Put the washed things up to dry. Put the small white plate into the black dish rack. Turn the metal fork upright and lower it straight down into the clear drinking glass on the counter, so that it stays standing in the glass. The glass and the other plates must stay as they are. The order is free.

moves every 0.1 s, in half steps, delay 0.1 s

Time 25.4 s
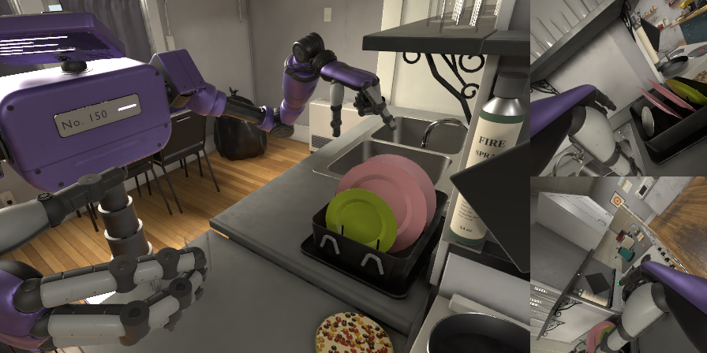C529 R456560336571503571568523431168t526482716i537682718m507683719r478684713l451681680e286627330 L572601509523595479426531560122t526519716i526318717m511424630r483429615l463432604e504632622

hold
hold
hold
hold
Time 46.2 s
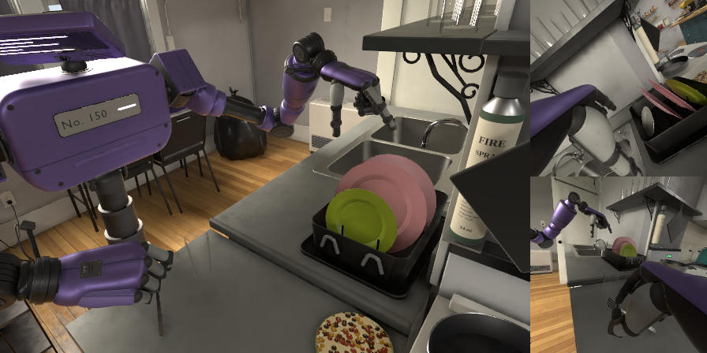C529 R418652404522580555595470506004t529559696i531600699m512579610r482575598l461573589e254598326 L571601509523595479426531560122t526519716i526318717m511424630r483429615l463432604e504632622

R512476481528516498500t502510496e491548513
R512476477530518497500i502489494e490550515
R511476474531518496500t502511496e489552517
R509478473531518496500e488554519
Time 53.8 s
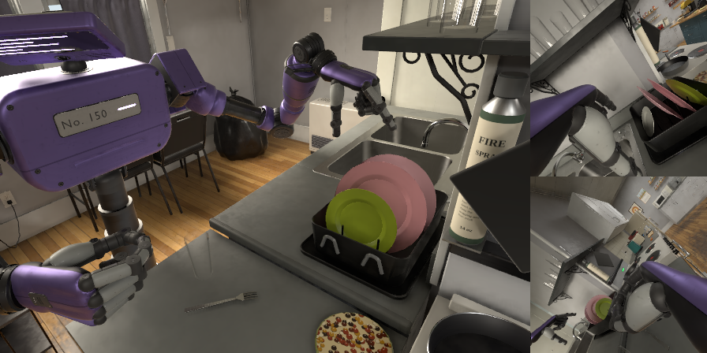C529 R430608384570500572572500430000t530569695i534592698m511577619r483572606l462570596e236601333 L571601509523595479426531560122t526519716i526318717m511424630r483429615l463432604e503632622

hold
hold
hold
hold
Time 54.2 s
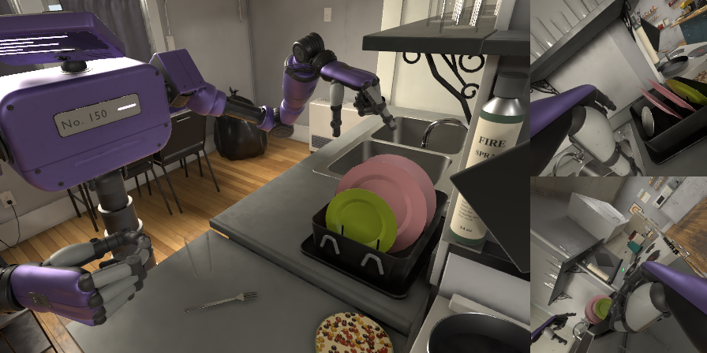C529 R430608384570500572572500430000t530569695i534592698m511577619r483572606l462570596e236601333 L571601509523595479426531560122t526519716i526318717m511424630r483429615l463432604e503632622

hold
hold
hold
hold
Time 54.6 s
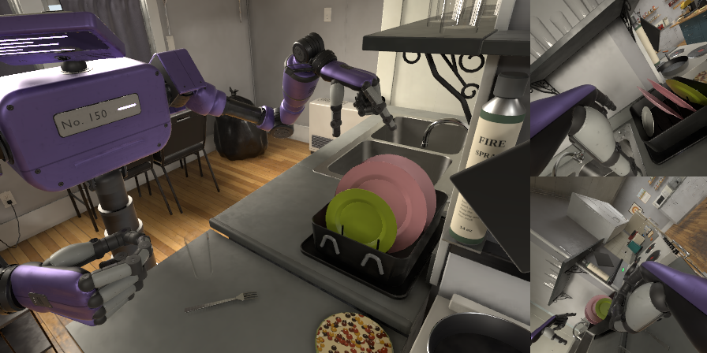C529 R430608384570500572572500430000t530569695i534592698m511577619r483572606l462570596e236601333 L571601509523595479426531560122t526519716i526318717m511424630r483429615l463432604e503632622

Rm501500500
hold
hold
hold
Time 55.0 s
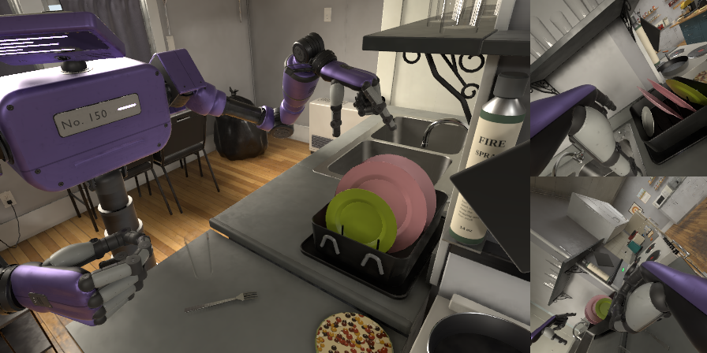C529 R430608384570500572572500430000t530569695i534592698m511577619r483572606l462570596e236601333 L571601509523595479426531560122t526519716i526318717m511424630r483429615l463432604e503632622

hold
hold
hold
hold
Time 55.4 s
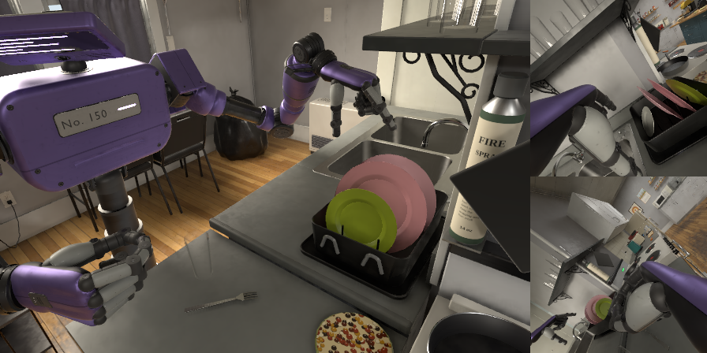C529 R430608384570500572572500430000t530569695i534592698m511577619r483572606l462570596e236601333 L571601509523595479426531560122t526519716i526318717m511424630r483429615l463432604e504632622

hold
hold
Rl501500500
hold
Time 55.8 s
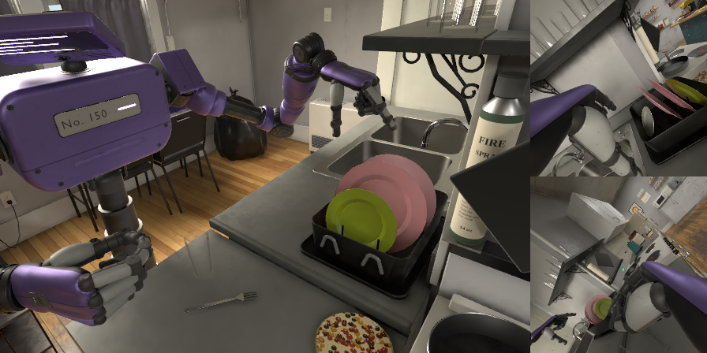C529 R430608384570500572572500430000t530569695i534592698m511577619r483572606l462570596e236601333 L571601509523595479426531560122t526519716i526318717m511424630r483429615l463432604e504632622

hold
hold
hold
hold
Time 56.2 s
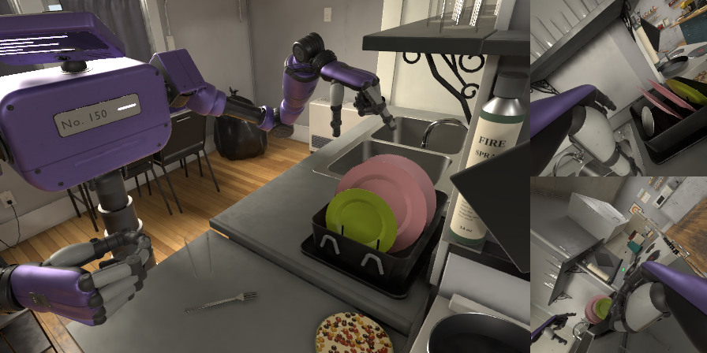C529 R430608384570500572572500430000t530569695i534592698m511577619r483572606l463570596e236601333 L571601509523595479426531560122t526519716i526318717m511424630r483429615l463432604e504632622

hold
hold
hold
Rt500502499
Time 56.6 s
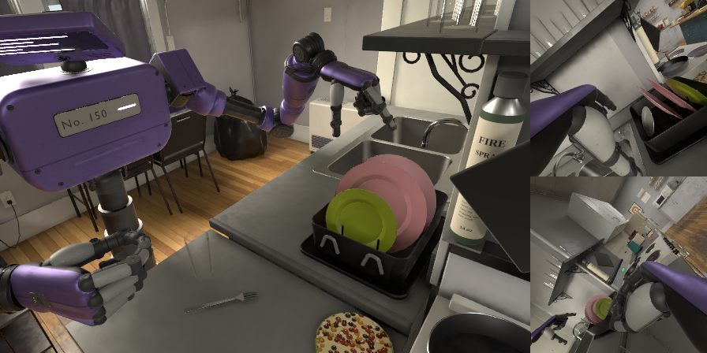C529 R430608384570500572572500430000t530569695i534592698m511577619r483572606l463570596e236601333 L571601509523595479426531560122t526519716i526318717m511424630r483429615l463432604e504632622

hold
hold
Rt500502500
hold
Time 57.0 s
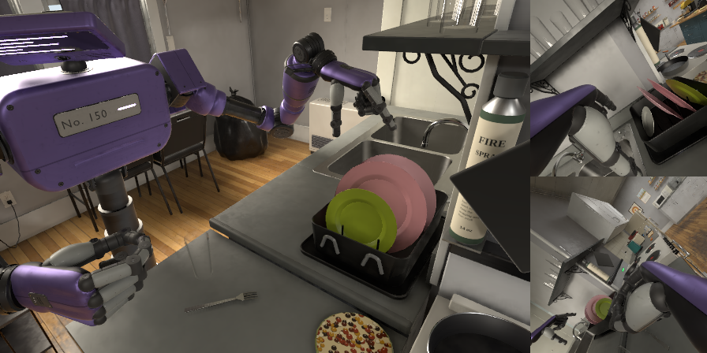C529 R430608384570500572572500430000t530569695i534592698m511577619r483572606l463570596e236601333 L571601509523595479426531560122t526519716i526318717m511424630r483429615l463432604e504632622

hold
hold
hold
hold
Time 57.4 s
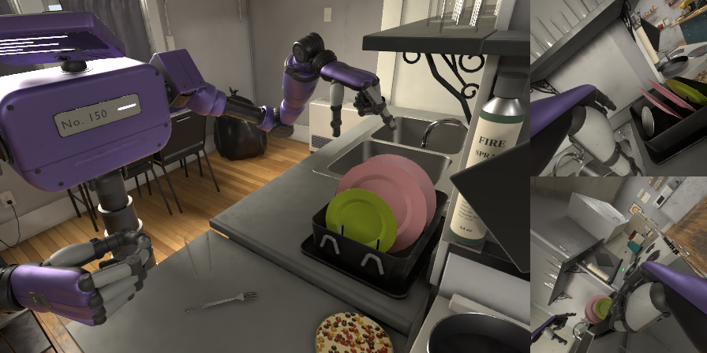C529 R430608384570500572572500430000t530569696i534592698m511577619r483572606l463570596e236601333 L571601509523595479426531560122t526519716i526318717m511424630r483429615l463432604e504632622

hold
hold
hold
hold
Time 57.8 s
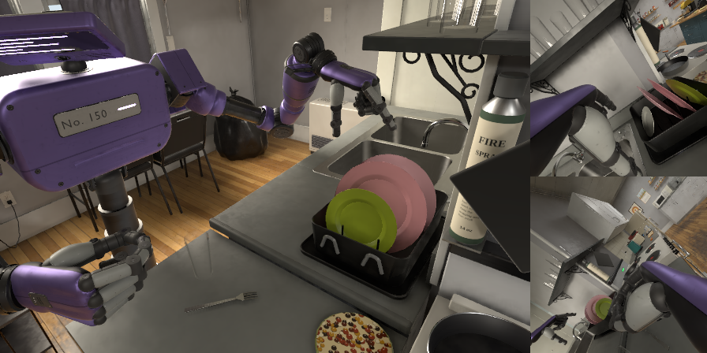C529 R430608384570500572572500430000t530569696i534592698m511577619r483572606l463570596e236601333 L571601509523595479426531560122t526519716i526318717m511424630r483429615l463432604e504632622

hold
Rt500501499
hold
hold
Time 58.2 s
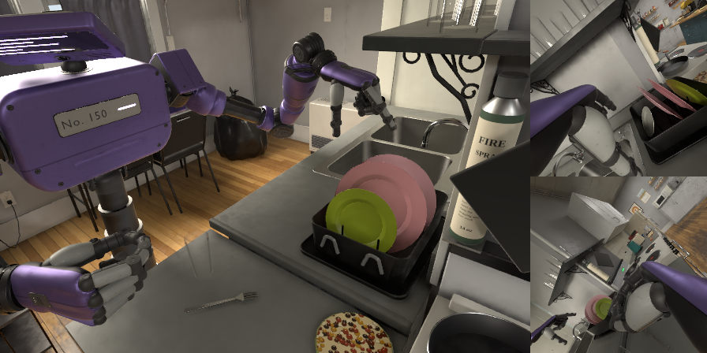C529 R430608384570500572572500430000t530569695i534592698m511577619r483572606l463570596e236601333 L571601509523595479426531560122t526519716i526318717m511424630r483429615l463432604e504632622

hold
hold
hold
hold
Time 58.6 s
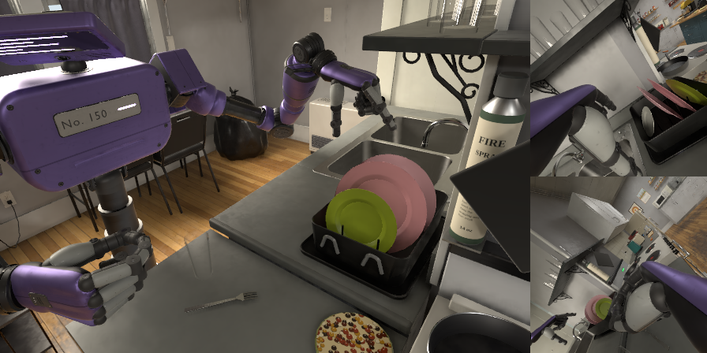C529 R430608384570500572572500430000t530569695i534592698m511577619r483572606l463570596e236601333 L571601509523595479426531560122t526519716i526318717m511424630r483429615l463432604e504632622

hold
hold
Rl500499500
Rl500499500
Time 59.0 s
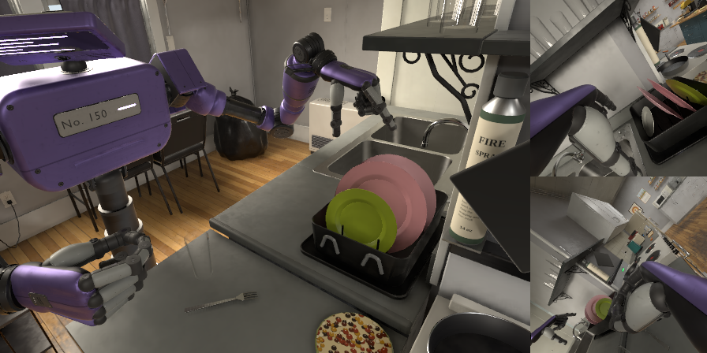C529 R430608384570500572572500430000t530569695i534592698m511577619r483572606l463570596e236601333 L571601509523595479426531560122t526519716i526318717m511424630r483429615l463432604e504632622

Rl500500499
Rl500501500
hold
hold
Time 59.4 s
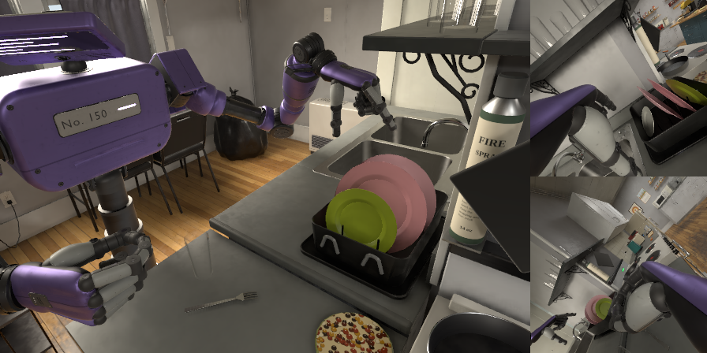C529 R430608384570500572572500430000t530569695i534592698m511577619r483572606l462570596e236601333 L571601509523595479426531560122t526519716i526318717m511424630r483429615l463432604e504632622

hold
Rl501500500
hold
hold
